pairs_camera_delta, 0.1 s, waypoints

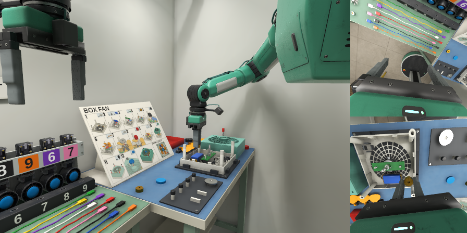R 91 113 892, -1 99 13, -37 11 -92, 24. L -204 -36 357, -1 99 13, 30 -12 95, 110. Base. Camera 336, 1 -99 -13

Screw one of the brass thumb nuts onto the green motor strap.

R: position x=+36 y=+27 z=+12 rotation rx=+0.2 ry=-20.3 rz=-2.8 grip=-23 | L: position x=-1 y=+1 z=+0 | base forward=+0 left=+0 turn_left=+0.0
